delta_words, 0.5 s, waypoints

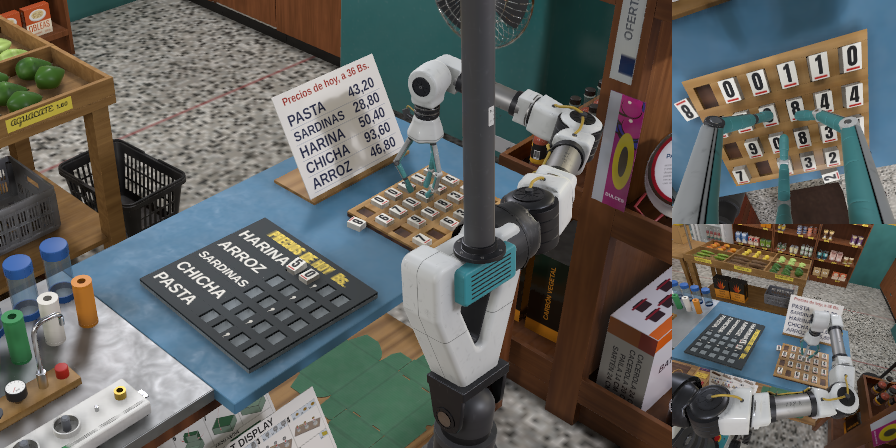R 218 1325 2062, 0 100 -1, 100 0 1, 38, tips 0 -25 200, 22 13 200, -22 13 200. Base. Camera 1383, 0 57 82, 100 -1 0

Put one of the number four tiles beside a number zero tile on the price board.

R right 49 down 10 away 54 ccw 14 close 1t500500500i499499500m500500500 B500501500
